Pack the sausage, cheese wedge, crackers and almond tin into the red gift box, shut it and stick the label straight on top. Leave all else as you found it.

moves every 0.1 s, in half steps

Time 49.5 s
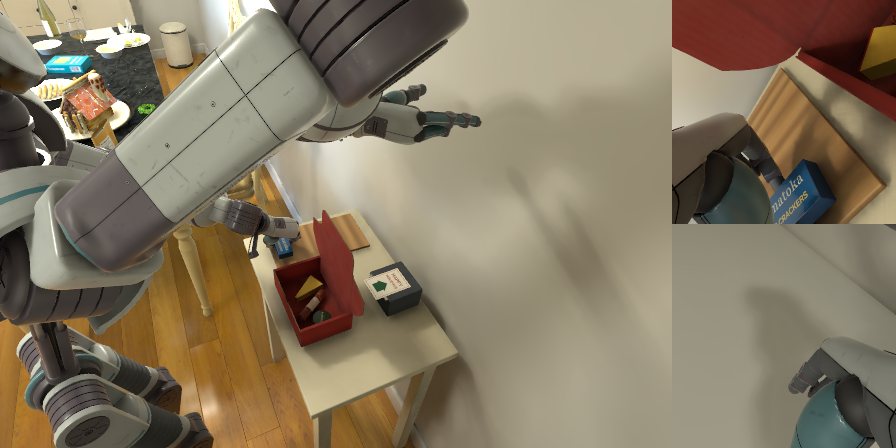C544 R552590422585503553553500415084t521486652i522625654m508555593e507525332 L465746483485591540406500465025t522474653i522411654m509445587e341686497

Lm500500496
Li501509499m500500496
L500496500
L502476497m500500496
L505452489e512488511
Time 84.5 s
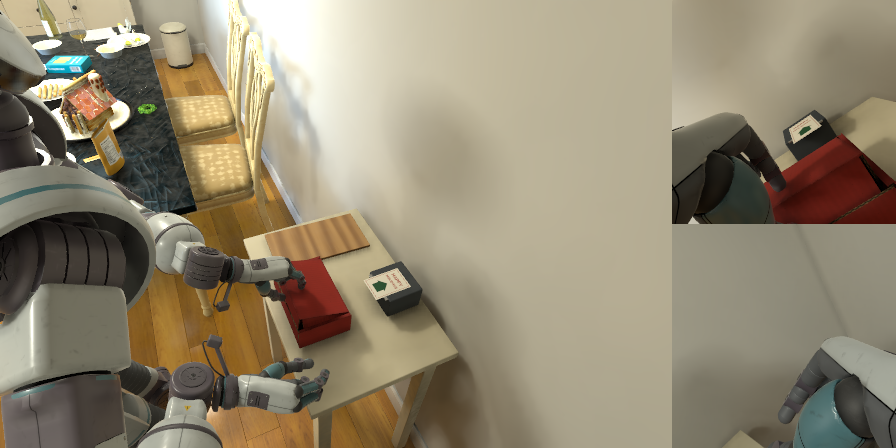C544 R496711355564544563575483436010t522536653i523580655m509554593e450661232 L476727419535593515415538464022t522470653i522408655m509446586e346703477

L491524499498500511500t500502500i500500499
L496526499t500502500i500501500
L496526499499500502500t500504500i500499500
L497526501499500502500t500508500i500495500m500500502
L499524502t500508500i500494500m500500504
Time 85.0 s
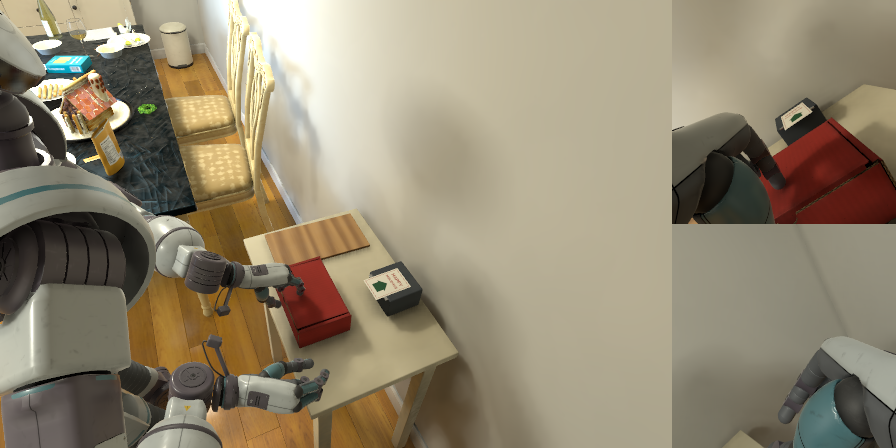C544 R496711355564544563575483436010t522536653i523580655m509554593e451661232 L475733419532594514414535463030t522476653i522405654m509446587e345704476

L500518500i500494500m500500505
Li499495500m500500504
Lm500500503
L502500501
hold
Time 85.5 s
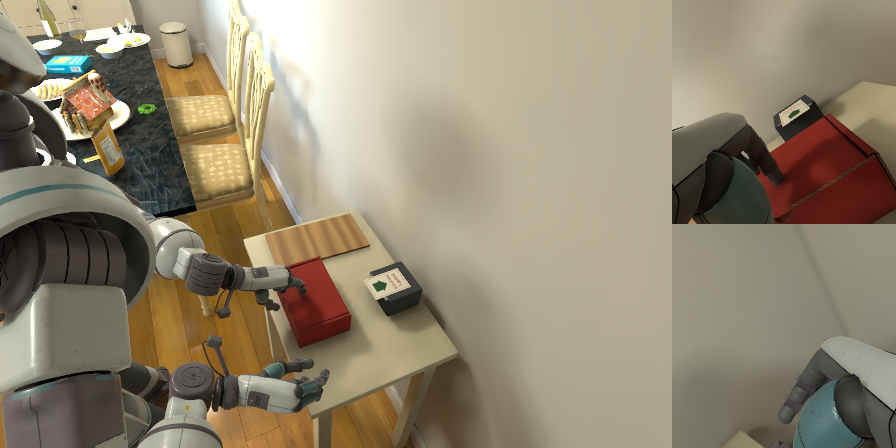C544 R496711355564544563575483436010t522536653i523580655m509554593e451661232 L475735419532594514414535463037t522480653i521399654m509446592e344704475

Li500501500
Li501503500
L499498502i501505500
hold
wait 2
L501504498e504498505
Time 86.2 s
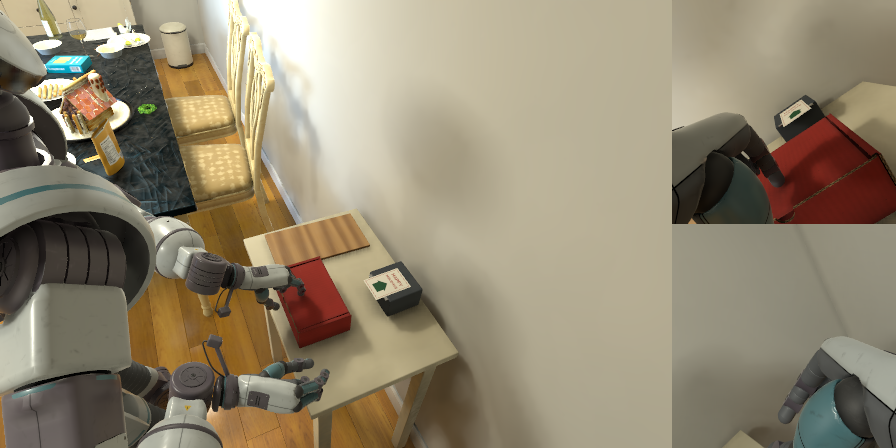C544 R496711355564544563575483436010t522536653i523580655m509554593e450661232 L475734419532594514414535463035t522480653i522403654m509446592e344704476

L501508498i500502500
L500508500i500502501
Li500502501
L500508500
Li500503500
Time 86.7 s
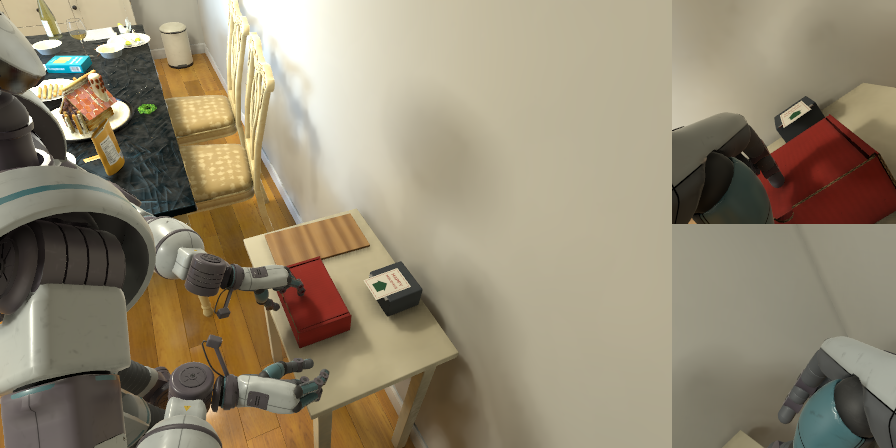C544 R496711355564544563575483436010t522536653i523580655m509554593e450661232 L474735419533593514414536463035t522480653i521402655m509446592e344704476

L502504501t500499500
L507480505t500495500i501506500
L517452507498498499500t500492500i501509500
L545438509501496488500t500490500i501510500e539498500
L571444510505492479500t500490500i501506500e553502490
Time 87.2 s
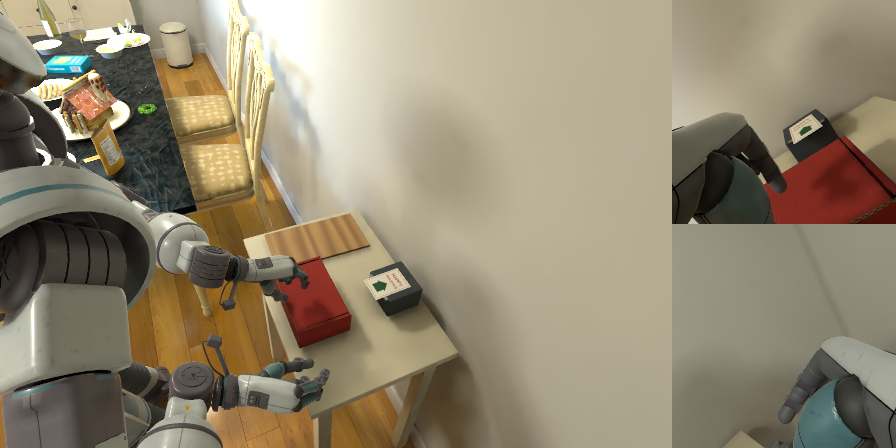C544 R496711355564544563575483436010t522536653i523580655m509554593e451661232 L481725420537592515417540462022t522471653i522413655m509446592e348703476

L590452511506490473500t500492500i501506500e559510477
L596464508506490470500t500498500i501505500e559514467
L601476504507490468500t500498500e559516460
L603484505507488468500t500498499i500504499e561514457
L604494508507488468500t500501500i500501500e561512457
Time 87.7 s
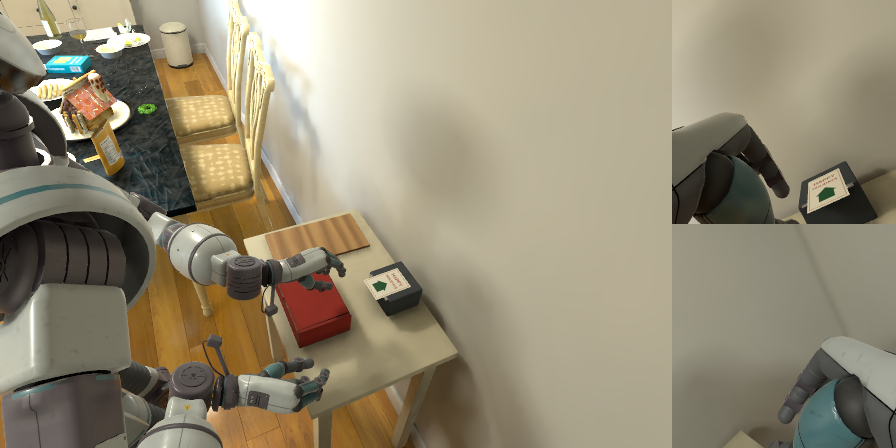C544 R496711355564544563575483436010t522536653i523580655m509554593e450661232 L506717423556579524433560457013t522466653i523418655m509446592e365707468

L601504511506490470500t500501500i500502500e560510459
L589512515506494477500t500496499i501505499m500500499e553504469
L572514518505496486500t500500501i500499500m500499501e545498480
L543508512t500499500i500498500
Li499497501
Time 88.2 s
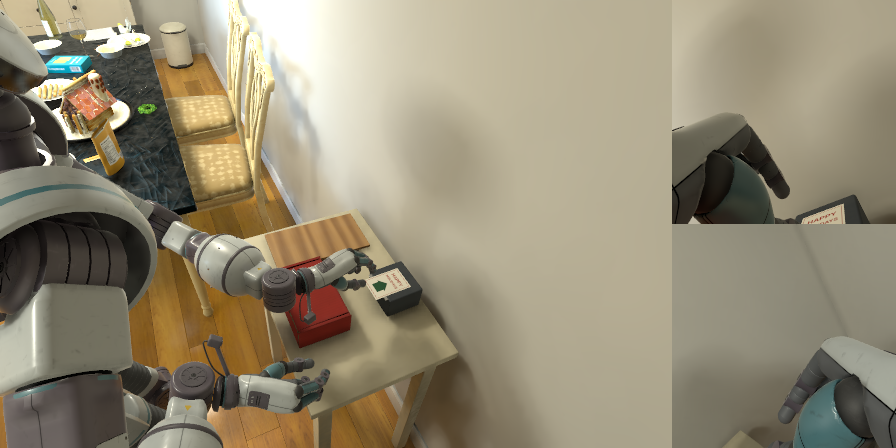C544 R496711355564544563575483436010t522536653i523580655m509554593e450661232 L528718427566568531446572456013t522465653i523419655m509445593e378707461

hold
hold
hold
hold
L500504500
hold
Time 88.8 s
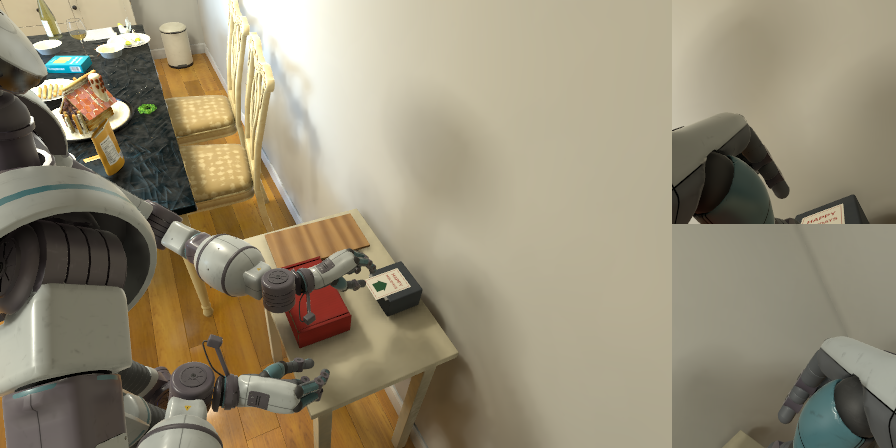C544 R496711355564544563575483436010t522536653i523580655m509554593e451661232 L528718426567568531447572456012t522465653i523419655m509445593e378707460

hold
hold
L506524502501500498500
L512544503
L511546502
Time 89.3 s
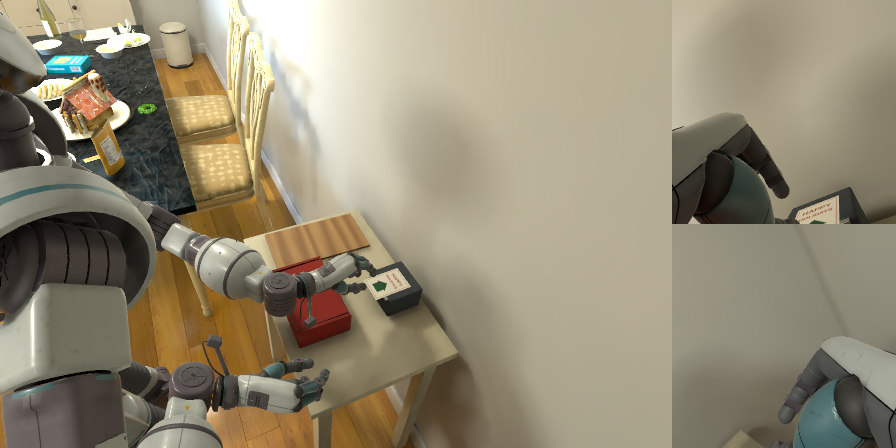C544 R496711355564544563575483436010t522536653i523580655m509554593e451661232 L528722427567567531447573457012t522465653i523419655m509445593e378708459

L508530503499500497500e502500497
L503526502
L503524502
L505524503
L509522504
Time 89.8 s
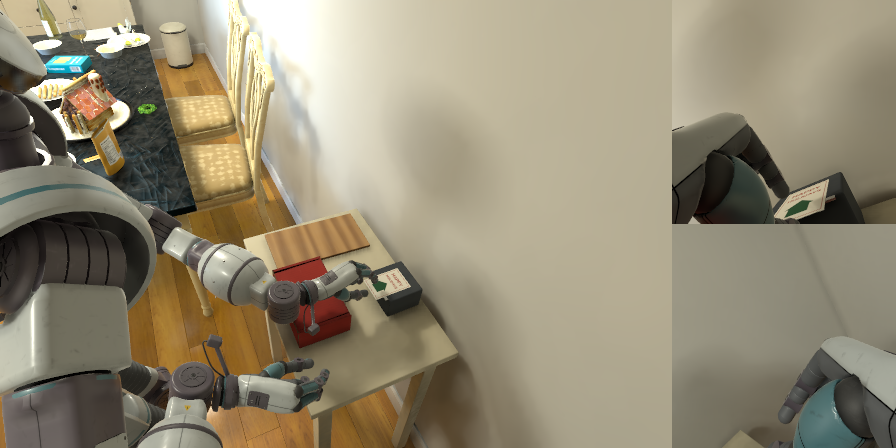C544 R496711355564544563575483436010t522536653i523580655m509554593e450661232 L530731427568567531448573456012t522465653i523419655m509445593e379709457

L514518507
L517512507i501503500
L511504505t500497501i501506500
L504498498
L502494497t500496501
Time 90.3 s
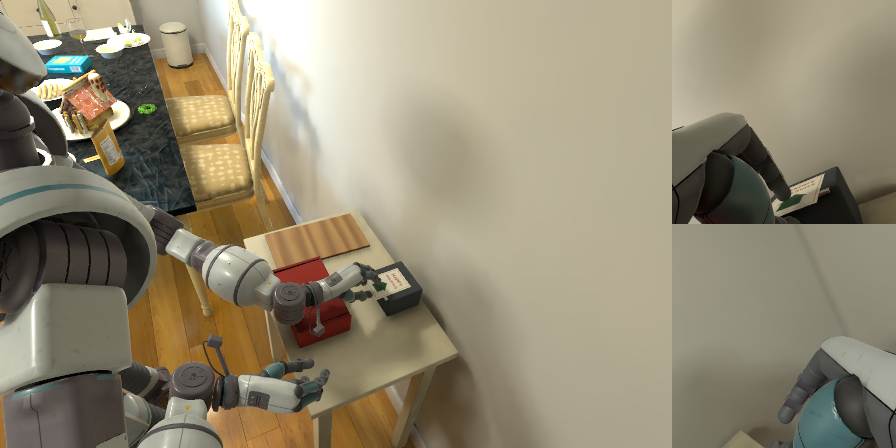C544 R496711355564544563575483436010t522536653i523580655m509554593e450661232 L533733429568567531448573456008t522463653i524423655m509445593e380708456

L502494497t500498499i500503499
L501494498t500495498i501506498m500501498
L501496498t500498500i500501500m500501500
Li499498501
Lt499500501i499497501
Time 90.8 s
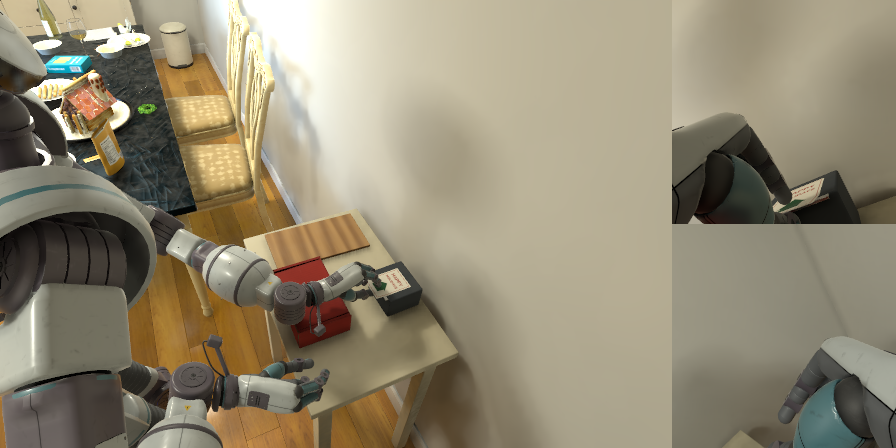C544 R496711355564544563575483436010t522536653i523580655m509554593e451661232 L534732428568567531448573456002t522459653i524426655m509446593e381708456

Lt499499500i500502500
Lt500495500i501505500
Lt500494500i501505500
Li501505500
Lt500495500i501505500
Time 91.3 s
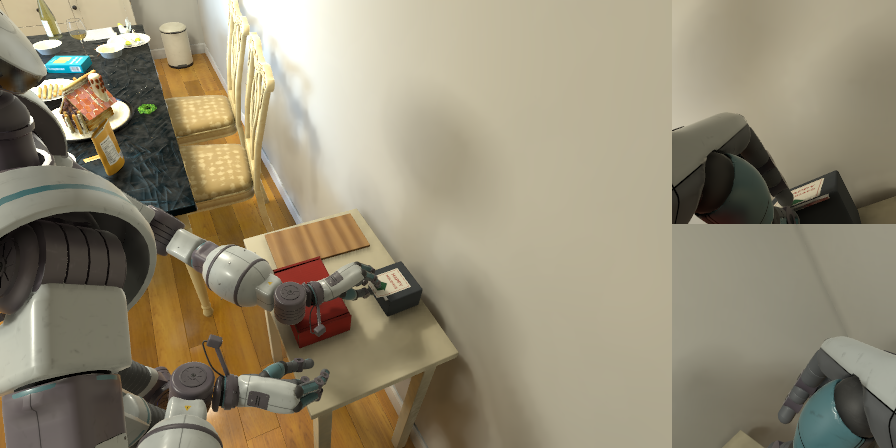C544 R496711355564544563575483436010t522536653i523580655m509554593e451661232 L534732428568567531448573456000t522454654i525430655m509446593e381708456

Lt500495500i500503500
L500500500t500497499i500503499
Lt501493497i501508497m500500497
Lt501490496i502513495m500501496
Lt501490496
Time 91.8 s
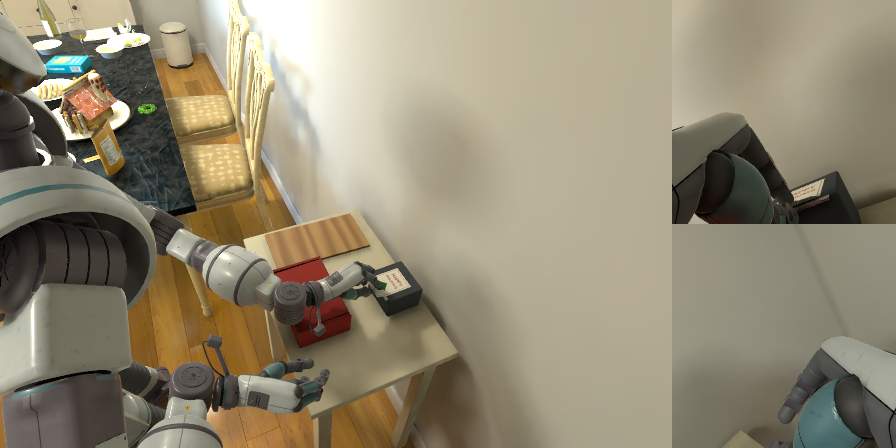C544 R496711355564544563575483436010t522536653i523580655m509554593e451661232 L534732428568567531448573456000t522451653i525432655m509446591e381708456

Lm500500496
Lm500500496
Lm500500496
Lm500500496
Lm500500496
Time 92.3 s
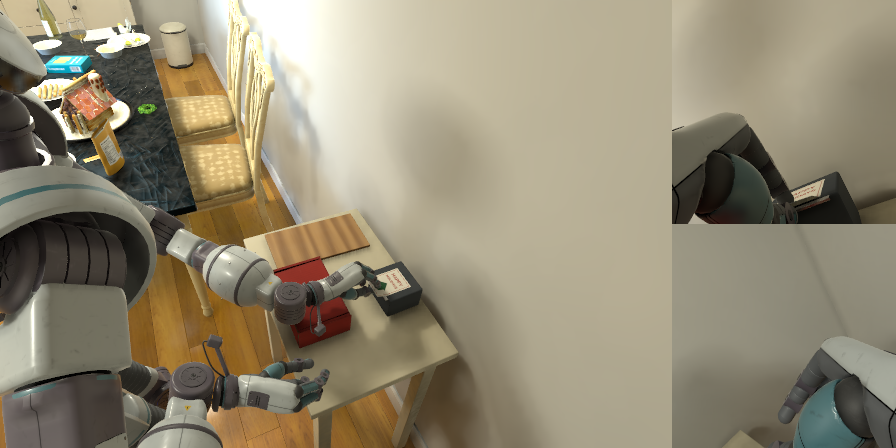C544 R496711355564544563575483436010t522536653i523580655m509554593e450661232 L534732428568566531448574456000t522450652i525432655m509447585e381708456

L500494500m500500496e504494508
L506482502501500503500
L513470506m500499498
L519464508
L526462511
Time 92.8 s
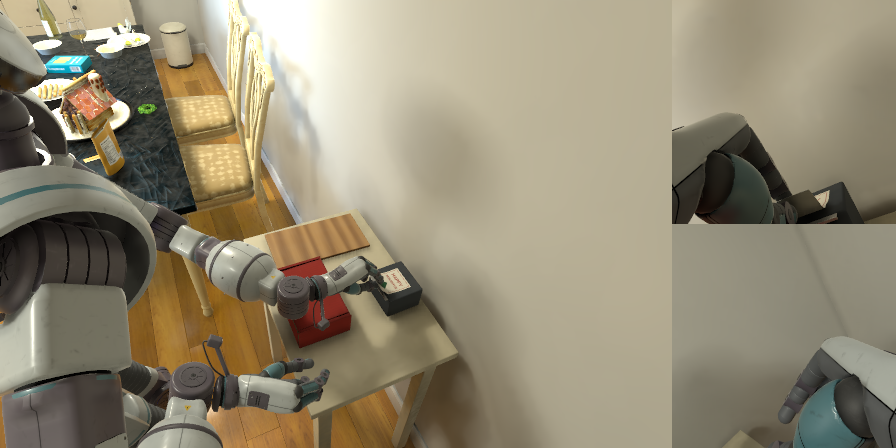C544 R496711355564544563575483436010t522536653i523580655m509554593e450661232 L536726429567567531447573457000t522449652i525434655m509446580e384707457

L530462513t500493498i502511496m500498498
L530462516t500495499i501509497e528482512
L529460515t500499500i501505498e530482513
L530456513t500499500i501504499m500500501e529482510
L530458513m500501502
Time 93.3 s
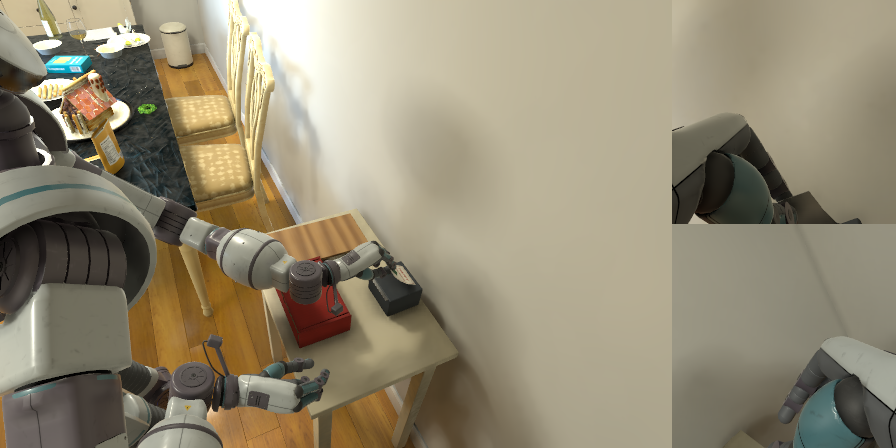C544 R496711355564544563575483436010t522536653i523580655m509554593e450661232 L544716433567567531447573457000t521450652i525434655m509444579e391702460

L523454513
L509454511m500500502
L481462504e489496519
L438478494501502498500e456508525
L407494487e427520525
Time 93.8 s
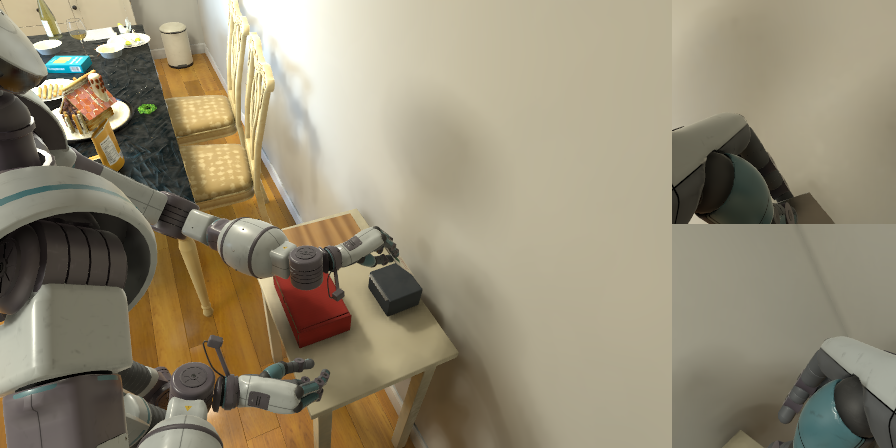C544 R496711355564544563575483436010t522536653i523580655m509554593e451661232 L544705435567567531447573457000t521451653i525434655m509444581e390701464

L393498483501502498500e416522520
L392498481t501496499i501506498m500500499e414518519
L392502481501502498500t501495498i501507497m500500498e413516518
L392502481t501493498i501508497e411514517
L390502483499500497500t501492498i501509497e411510514
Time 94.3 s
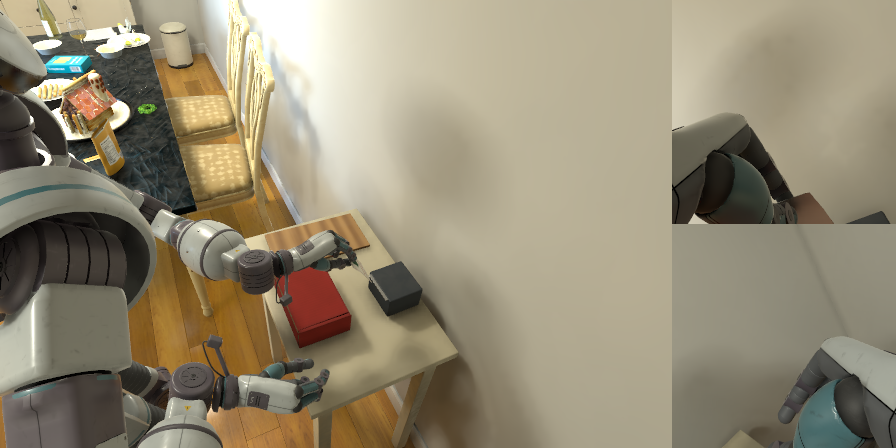C544 R496711355563544564575483436010t522536653i523580655m509554593e451661232 L513705430569566530447574459000t522450652i525434654m509444580e366706469

L398500483499502497500t501491497i501510496m500500499e414506512
L409502484501502498500e424504508
L437502489i502511496e448502505
L472502495
hold
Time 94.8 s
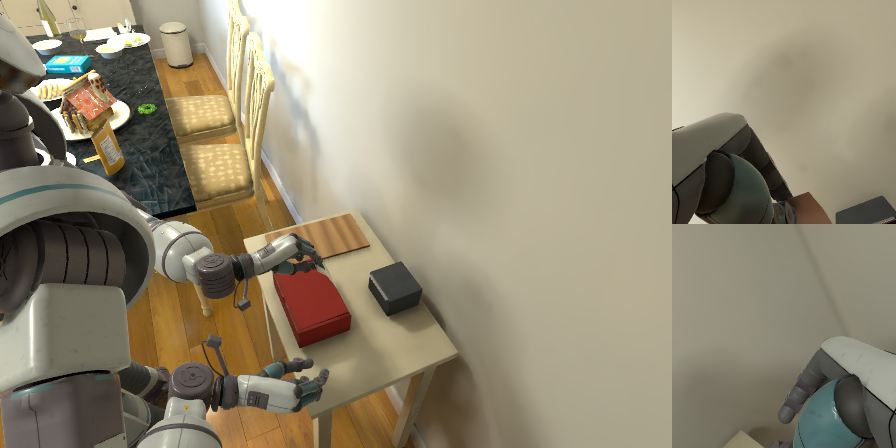C544 R496710355564544564575483436010t522536653i523580655m509554593e451661232 L493705426570564530448575460000t521450652i525435654m509444579e350706472

hold
hold
L492514494498494499500
L484528489498490499500
L479534485498490499500
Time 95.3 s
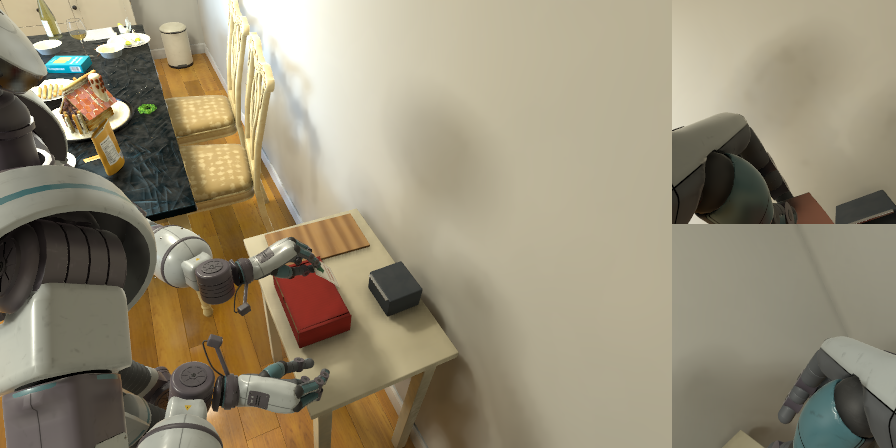C544 R496711355564544563575483436010t522536653i523580655m509554593e451661232 L491708426569565532450575457000t521450652i525435654m509444579e349708468

L479530485498492499500e487512477
L479530488
L478530490
L475532490
L478532490t502490497
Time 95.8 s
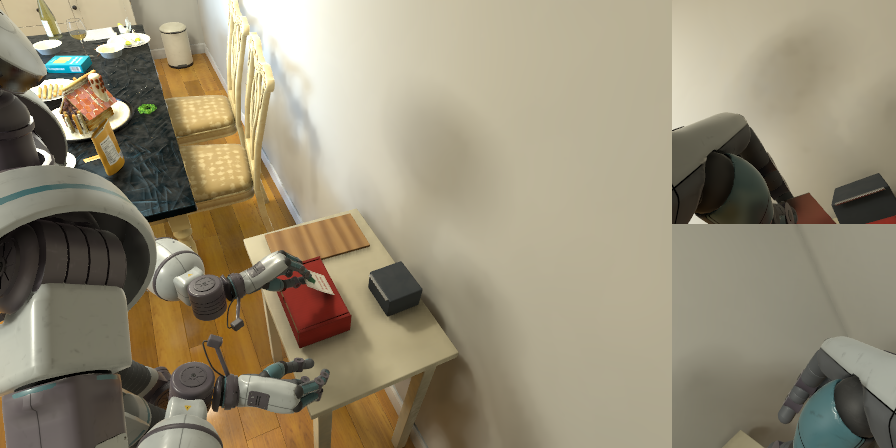C544 R496711355564544563575483436010t522536653i523580655m509554593e451661232 L485716422569565534452575455000t521451652i525435654m509444579e343711464

L480532491
L481530492e485500497
L485530494e488500499
L486532495e488502497
L487532494e489502495
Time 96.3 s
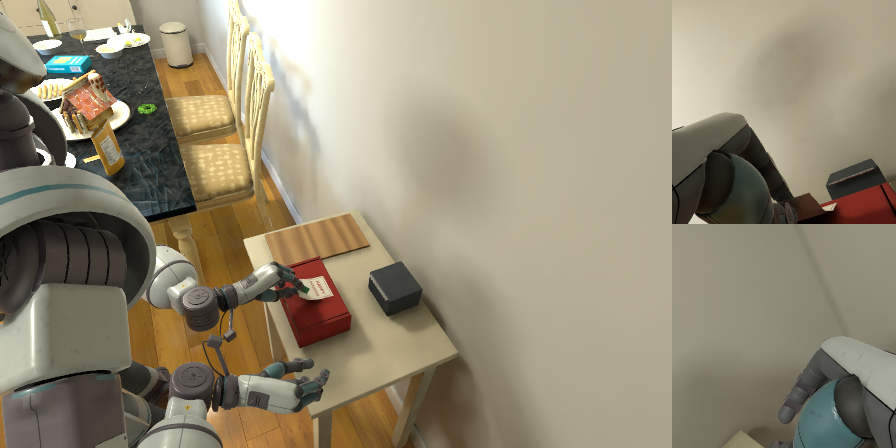C544 R496711355564544563575483436010t522536653i523580655m509554593e450661232 L481725421568565534452575455000t521450652i525435654m509444579e339711463

L491526496499500502500t502493498i501507497
L499514502493504510500t500498499i500503499
L504500505486508520500t500501500i500499500
L506492509482510526500
L506494509482510529500e515484535
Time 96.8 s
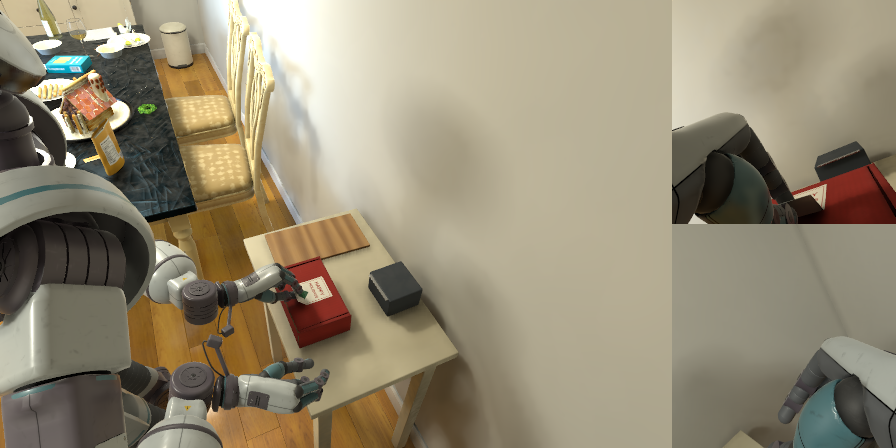C544 R496711355564544563575483436010t522536653i523580655m509554593e450661232 L480728420561575525441564451000t521452653i525434654m509444579e338710465

L506494509484510528500e521482536
L509494508484510528500t500501500i500499500e524480536
L509496508484510528500t499505500i499494500m500500501e528480534
L509496508482510526500t499503500i499496500m500501504e529478535
L509500508482510526500t499506500i499495500m500500502
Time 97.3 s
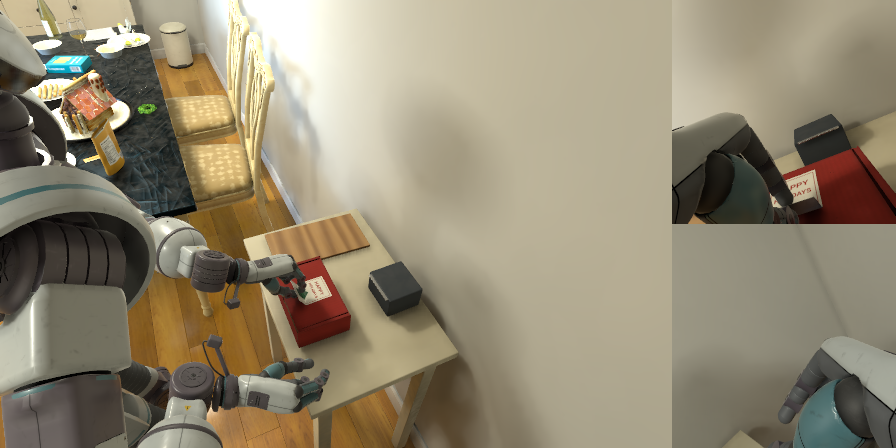C544 R496711355564544563575483436010t522536653i523580655m509554593e450661232 L481728422544589509424542450000t522454653i525431654m509444579e345705474

L510500510484512528500t500505500m500499504
L510502507484512528500t499509500i499494500m500499505
L510502507484510528500t500507500i500496500
L510504507482510526500t499509500i499494500m500503506e540476530
L511504505482510526500m500502505e541474528
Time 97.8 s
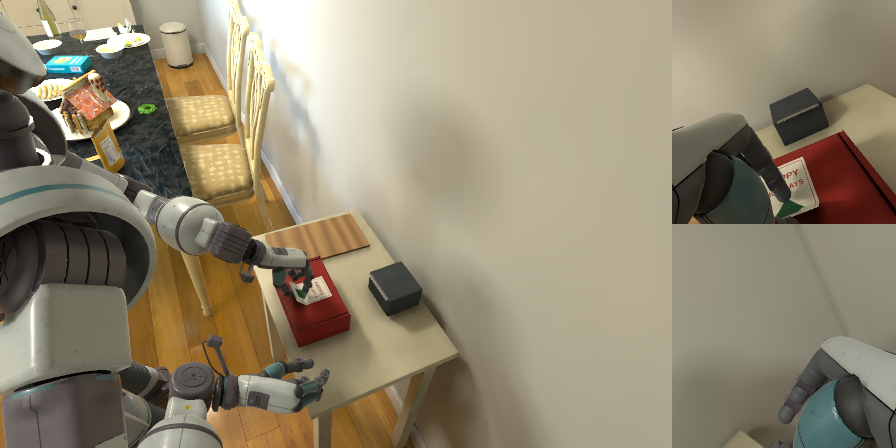C544 R496711355564544563575483436010t522536653i523580655m509554593e450661232 L483729422518598489412511455010t521465653i524424654m509445587e354699482

L510506507484510528500t500508500i499494500m500501505e540476523
L509504504485510526500t500510500i499492500e538478519
L505504503489506516500t500512500i499491500m499499502
hold
Li499494501m500500501
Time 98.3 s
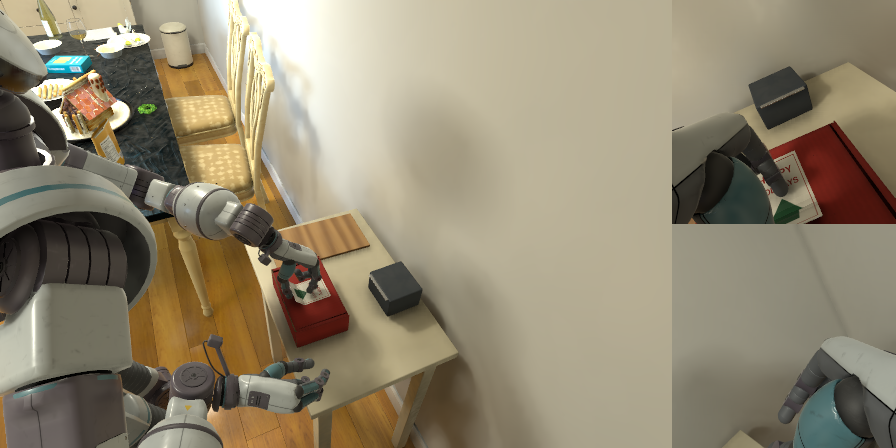C544 R496711355564544563575483436010t522536653i523580655m509554593e450661232 L484730423500597477409491461025t521476653i523417654m508445593e362694486

Li499493501
L497502498t500497501i499495501
L486502493i500499500
L470504487t501491500i501505500m500500498
L458504483t501488498i502511498m500501496
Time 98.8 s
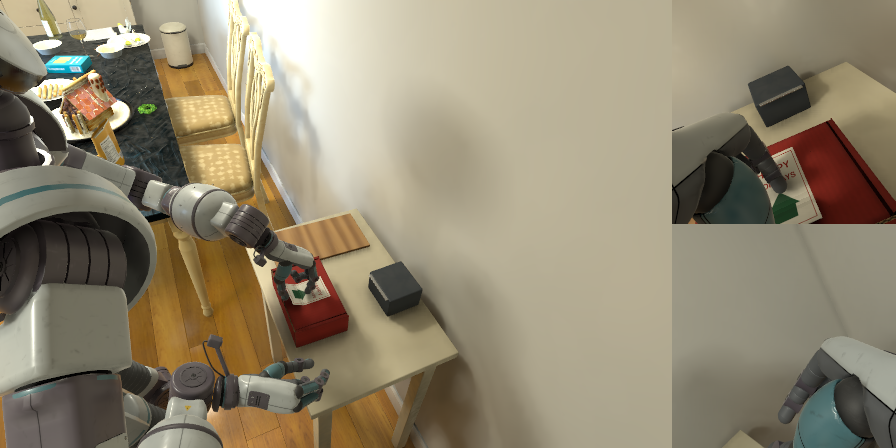C544 R496711355564544563575483436010t522536653i523580655m509554593e451661232 L482730422501597477408491461028t521477653i522412654m509446593e359695486

L456502482t501488498i501511498
L459500482t500501501i499495501m500500502
L466500486t499505501m500500503
L492502497
L522500507501500503500m500499501
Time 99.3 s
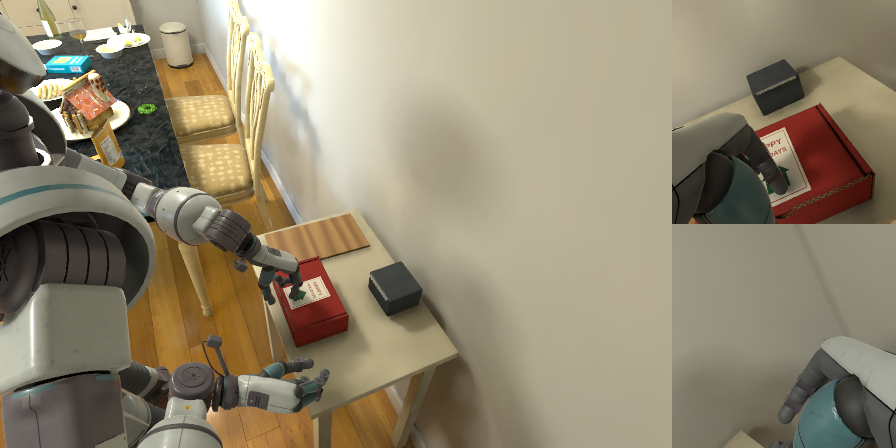C544 R496711355564544563575483436010t522536653i523580655m509554593e451661232 L471730418501597477409491461021t522471653i523414655m509446592e353697485

L538502516499500504500
L541504518i499498500
L541506518498500503500
L540506516i499494500
L539506517499500502500
